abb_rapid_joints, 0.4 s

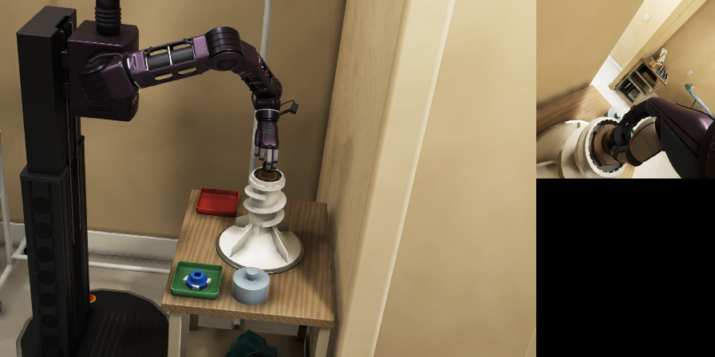R joints 115 -1 -140 87 -73 80 -26, 503 -63 281, 0 0 -100, 11 -99 0, 29, tips 12 18 104, 20 59 105, 6 59 105, -8 34 55, -18 33 50. Torso joints 725. Base. Camera 472 -1764 1208, 2 87 -50, 99 4 10
MoveAbsJ [114.5,-1.3,-139.9,86.8,-72.6,79.6,-25.7], vmax, fine, tool0;
g_MoveTo 28.5;
Set_thumb [12.3,18.1,104.5];
Set_index [19.6,59.1,104.8];
Set_middle [5.5,59.3,104.6];
Set_ring [-8.2,33.6,54.9];
Set_little [-18.2,32.7,49.8];
Set_torso [724.9];
Set_base [0.0,0.0,0.0];

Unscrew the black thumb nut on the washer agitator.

MoveAbsJ [116.7,12.8,-136.3,110.4,-110.4,66.4,-46.9], vmax, fine, tool0;
g_MoveTo 10.9;
Set_thumb [12.8,36.5,99.2];
Set_index [18.7,51.2,102.7];
Set_middle [4.8,52.4,102.3];
Set_ring [-8.1,33.6,50.9];
Set_little [-16.7,32.8,46.7];
Set_torso [726.5];
Set_base [0.1,0.0,0.0];
